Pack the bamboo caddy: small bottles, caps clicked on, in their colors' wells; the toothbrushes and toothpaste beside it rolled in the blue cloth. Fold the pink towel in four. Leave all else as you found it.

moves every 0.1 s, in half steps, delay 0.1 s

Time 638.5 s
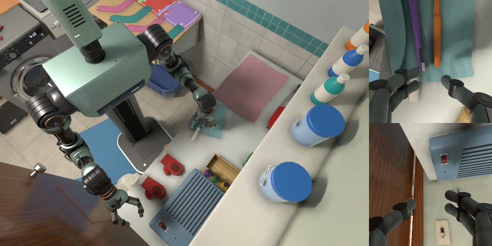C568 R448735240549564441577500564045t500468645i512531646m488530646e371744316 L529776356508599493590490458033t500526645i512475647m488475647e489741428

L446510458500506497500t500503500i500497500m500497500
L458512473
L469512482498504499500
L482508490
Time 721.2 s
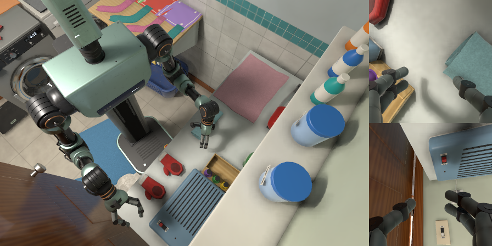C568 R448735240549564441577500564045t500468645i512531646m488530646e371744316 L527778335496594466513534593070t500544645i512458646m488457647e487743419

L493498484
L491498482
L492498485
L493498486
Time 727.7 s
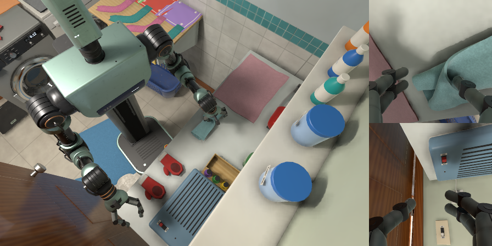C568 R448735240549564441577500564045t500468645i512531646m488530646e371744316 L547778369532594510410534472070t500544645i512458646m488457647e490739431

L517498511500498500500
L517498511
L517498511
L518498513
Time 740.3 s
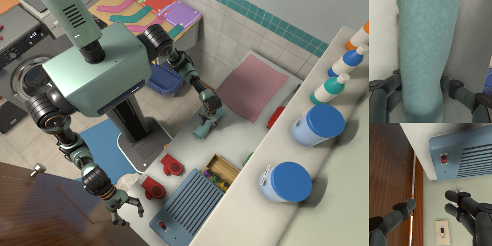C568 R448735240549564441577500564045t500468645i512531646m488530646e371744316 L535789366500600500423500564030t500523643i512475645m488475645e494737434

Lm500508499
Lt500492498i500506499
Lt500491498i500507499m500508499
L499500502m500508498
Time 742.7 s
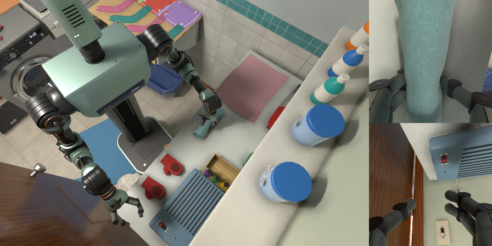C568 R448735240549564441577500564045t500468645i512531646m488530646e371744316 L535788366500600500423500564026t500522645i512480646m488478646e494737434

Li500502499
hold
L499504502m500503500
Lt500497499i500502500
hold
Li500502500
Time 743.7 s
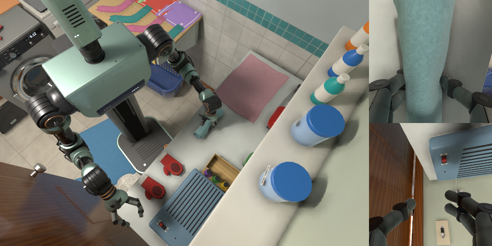C568 R448735240549564441577500564045t500468645i512531646m488530646e371744316 L535789366500600500423500564027t500522645i512479646m488478647e494737434

Lt500479492i500516495m500516494
Lt500479492m500517494
Li500515495
hold
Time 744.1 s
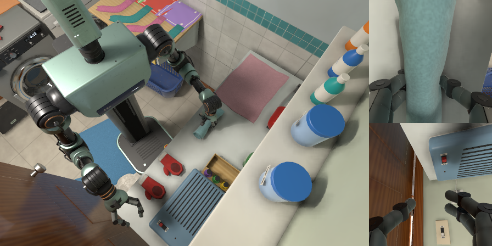C568 R448735240549564441577500564045t500468645i512531646m488530646e371744316 L535789366500600500423500564024t500521645i512481646m488479646e494737434

hold
hold
Lt500479491
hold
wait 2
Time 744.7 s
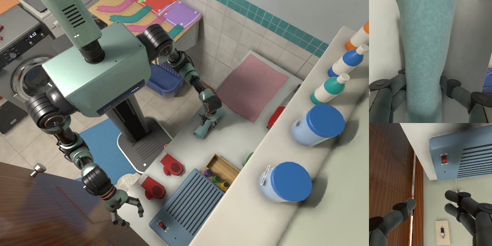C568 R448735240549564441577500564045t500468645i512531646m488530646e371744316 L535789366500600500423500564024t500521645i512481646m488479646e494737434

L499502502t500480492i500513496m500516495
L499500502t500488496i500507498m500509497
Lt500500499i500498500m500500499
L499498502t500505500i500494501m500496500
L499492502t500506501i500493501m500496501
L499486502t500505501i500494501m500496501
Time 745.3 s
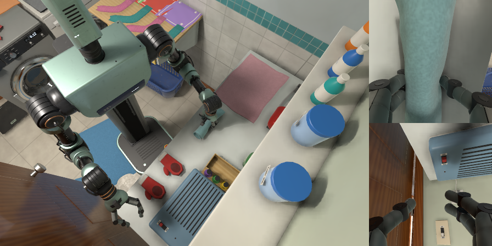C568 R448735240549564441577500564045t500468645i512531646m488530646e371744316 L535788366500600500423500564028t500523645i512479646m488477646e495737434

L499484502
L499484502t500499500i500501500m500501500
L497486500i500501500
L497490500t500494499i500504499m500505499
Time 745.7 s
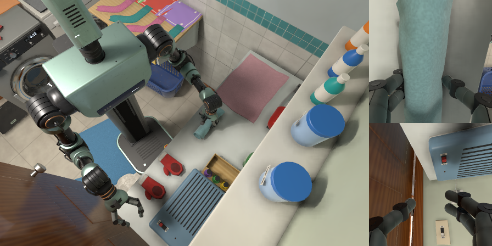C568 R448735240549564441577500564045t500468645i512531646m488530646e371744316 L535786366500600500423500564037t500527646i512473647m488474647e496736435

L499492502t500491497i500507498m500508498
Li500507498
L500498500t500496499i500504499m500504499
Li500501500m500501500
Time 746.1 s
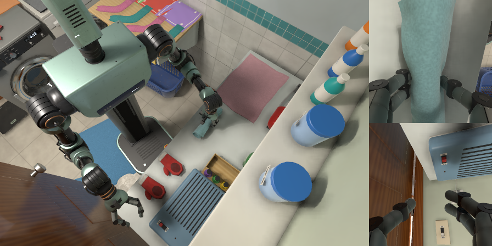C568 R448735240549564441577500564045t500468645i512531646m488530646e371744316 L535784366500600500423500564023t500520644i512479645m488480646e497736435

Lt500500501
Lt500496500i500504500m500504500
Lt500491497i500508498m500507498
Lt500485494i500513496m500512496
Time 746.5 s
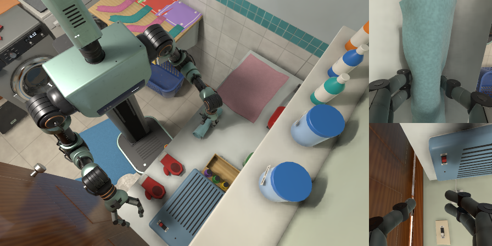C568 R448735240549564441577500564045t500468645i512531646m488530646e371744316 L535784366500600500423500564021t500519644i512480645m488481646e497736435

Lt500485494i500513496m500513496
hold
Lt500486494
Lt500485494i500512496
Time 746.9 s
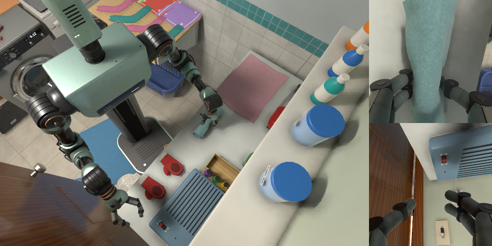C568 R448735240549564441577500564045t500468645i512531646m488530646e371744316 L535784366500600500423500564016t500516643i512483645m488483645e497736435

Lm500513496
hold
hold
hold
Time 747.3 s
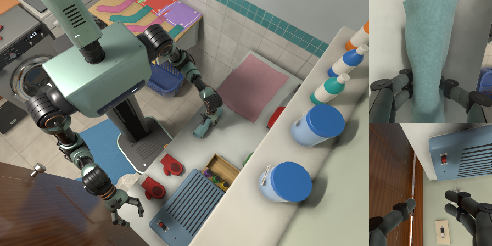C568 R448735240549564441577500564045t500468645i512531646m488530646e371744316 L535784366500600500423500564016t500516644i512483645m488483646e497736435

Lm500513495
hold
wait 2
L499494502
L499488502
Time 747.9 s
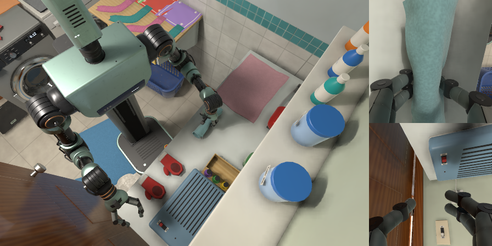C568 R448735240549564441577500564045t500468645i512531646m488530646e371744316 L535784366500600500423500564016t500516644i512483645m488483646e497736435

L499484502
L497484500
L497486500i500512496
L499486502
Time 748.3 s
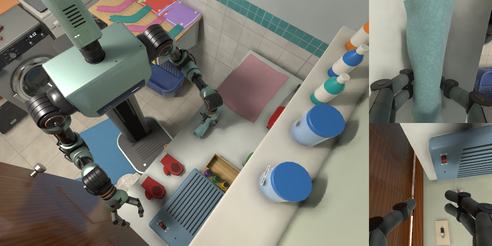C568 R448735240549564441577500564045t500468645i512531646m488530646e371744316 L535782366500600500423500564016t500516644i512483645m488483646e498735435

hold
hold
Lt500484494
hold
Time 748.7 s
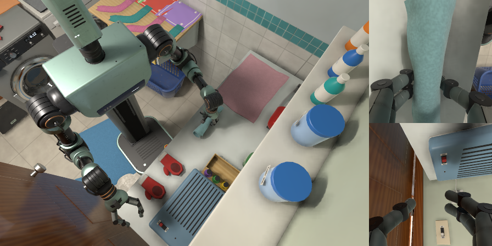C568 R448735240549564441577500564045t500468645i512531646m488530646e371744316 L535780366500600500423500564016t500516644i512484645m488483646e499735436

Li500512496
Lt500484493i500513496m500514495
hold
hold
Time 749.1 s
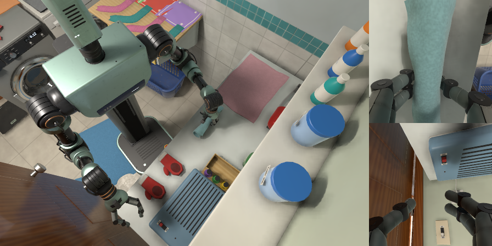C568 R448735240549564441577500564045t500468645i512531646m488530646e371744316 L535780366500600500423500564016t500516644i512484645m488483646e499735436

Lt500483493
hold
L498490499500502500500
L497474495498510499500
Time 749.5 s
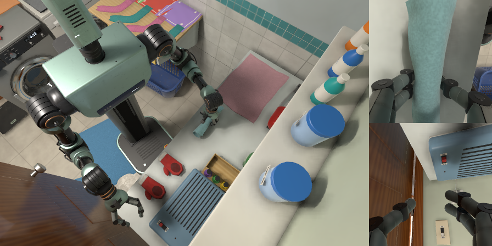C568 R448735240549564441577500564045t500468645i512531646m488530646e371744316 L535780366500600500423500564016t500516644i512484646m488483646e499735436

L496462489498516499500
L496462483498522499500
L495468478497528497500
L494476476496530499500
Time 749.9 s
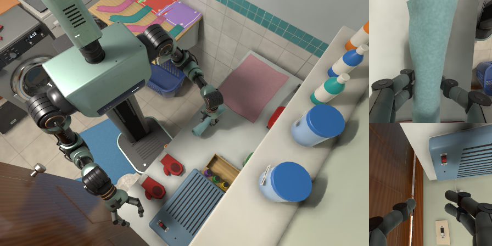C568 R448735240549564441577500564045t500468645i512531646m488530646e371744316 L535773363501600499432502574016t500516644i512484646m488483646e501735434

L492482478496530499500
L492486478496530499500
L492488478496530499500
L492490475494530501500
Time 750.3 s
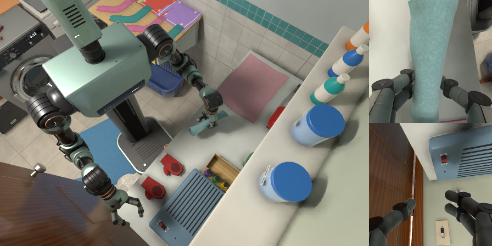C568 R448735240549564441577500564045t500468645i512531646m488530646e371744316 L533770358501600495451505587015t500516645i512484646m488483646e499738428

L492492475494530501500
L493492474496530499500
L493492474496528499500
L493494474497530497500
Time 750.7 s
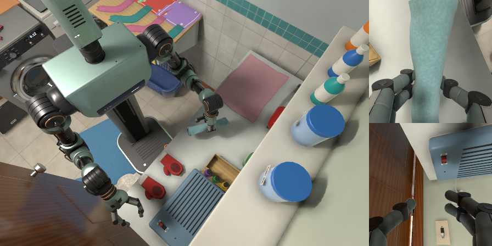C568 R448735240549564441577500564045t500468645i512531646m488530646e371744316 L532769352499600491472508596015t500516645i512484646m488483646e497740422

L495494475497530497500
L493494474497530497500
L493494474497530497500
L495496472494530498500
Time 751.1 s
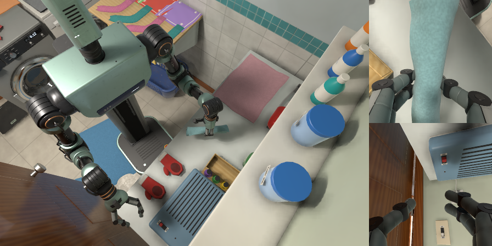C568 R448735240549564441577500564045t500468645i512531646m488530646e371744316 L531768346499599489494511599015t500516644i512484646m488483646e494743414

L497496472494530498500
L499496470495530496500
L498498467497532497500
L501498464497532497500
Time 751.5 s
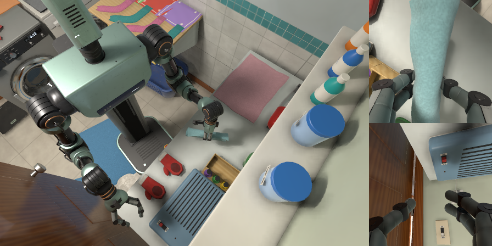C568 R448735240549564441577500564045t500468645i512531646m488530646e371744316 L531768339498599486517514598015t500516644i512484646m488483646e491744407

L504496461497530497500
L508496452496530499500
L516496446496530499500
L527496436496530502500
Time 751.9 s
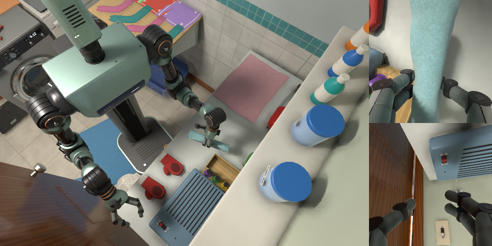C568 R448735240549564441577500564045t500468645i512531646m488530646e371744316 L532767329495599485539516591015t500516645i512484646m488483646e490744397

L536496429496530502500
L545496428496528502500
L548498430497522500500
L552498431499514502500
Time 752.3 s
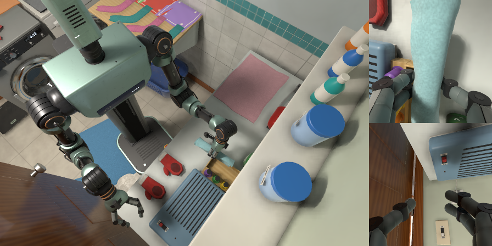C568 R448735240549564441577500564045t500468645i512531646m488530646e371744316 L541767314490598484557519580015t500516645i512484646m488483646e498739382

L554498435499506502500
L560498438497504503500
L560500441
L554504448500500500500
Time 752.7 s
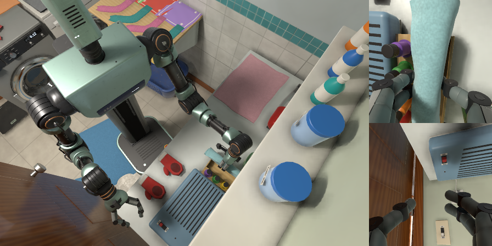C568 R448735240549564441577500564045t500468645i512531646m488530646e371744316 L553768299487598484561521576015t500517645i512484646m488484646e508729369

L544504456
L533504467
L521502481498500499500
L511500493
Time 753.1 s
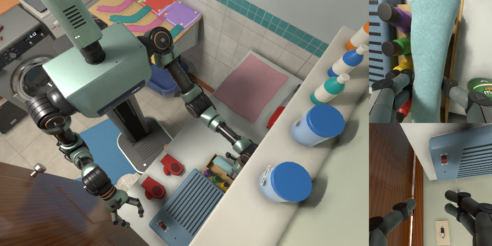C568 R448735240549564441577500564045t500468645i512531646m488530646e371744316 L562769290486598485561520577015t500517645i512484646m488484646e516717359

hold
hold
hold
hold
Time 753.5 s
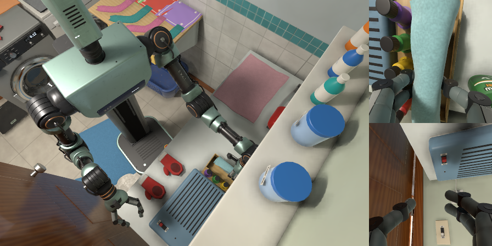C568 R448735240549564441577500564045t500468645i512531646m488530646e371744316 L563769290487598484561521576015t500517645i512484646m488484646e517715358

hold
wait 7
L499498502
L497502500
L497506500
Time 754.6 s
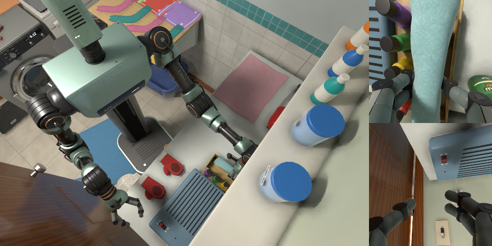C568 R448735240549564441577500564045t500468645i512531646m488530646e371744316 L563770290487598484561521576015t500517645i512484646m488484646e517715358

L497508500
L497508500
L496508502
L497508503
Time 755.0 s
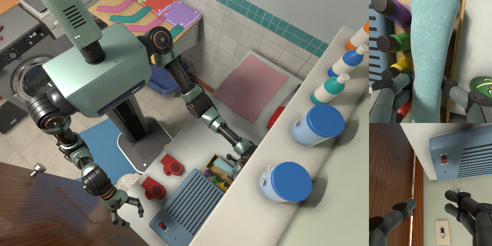C568 R448735240549564441577500564045t500468645i512531646m488530646e371744316 L563772289487598484561521576015t500517645i512484646m488484646e517715358

L499508502
L499508502
L497508500
L497510500
